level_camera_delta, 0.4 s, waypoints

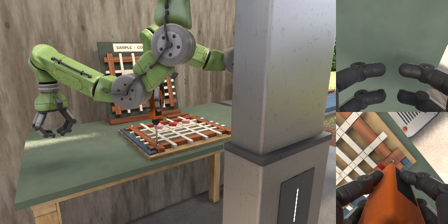R -54 182 818, 0 100 0, -19 0 -98, 19, tips 19 -18 145, 18 18 145, -18 17 145, -18 -18 145. L -387 244 704, 0 100 0, -74 0 -67, 14, tips 19 15 131, 18 -15 131, -18 -15 131, -18 15 130. Base. Camera 1210, -1 24 97, 100 3 0

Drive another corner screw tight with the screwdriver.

R501494500500493500485t499521490i501467482m501467483r501534481 L501500500500500500501t500500500i500500500m500500500r500500500 B500501500
